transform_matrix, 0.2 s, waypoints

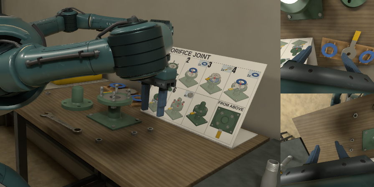R 415 -207 147, 0 -1 -100, -32 95 -1, 50. L 551 239 129, 0 0 -100, -7 100 0, 98. Base. Camera 53 -894 412, 41 87 -28, 91 -40 8
right matrix: -0.947 -0.322 0.001 0.415 -0.322 0.947 -0.006 -0.207 0.001 -0.006 -1.000 0.147; gripper: 0.050
left matrix: -0.998 -0.068 0.001 0.551 -0.068 0.998 -0.002 0.239 0.000 -0.002 -1.000 0.129; gripper: 0.098
base: 0.000 0.000 0.000

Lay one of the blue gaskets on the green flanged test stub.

right matrix: -0.946 -0.323 0.002 0.417 -0.323 0.946 -0.005 -0.206 -0.001 -0.006 -1.000 0.140; gripper: 0.033
left matrix: -0.995 -0.103 -0.002 0.586 -0.103 0.995 -0.004 0.266 0.002 -0.004 -1.000 0.075
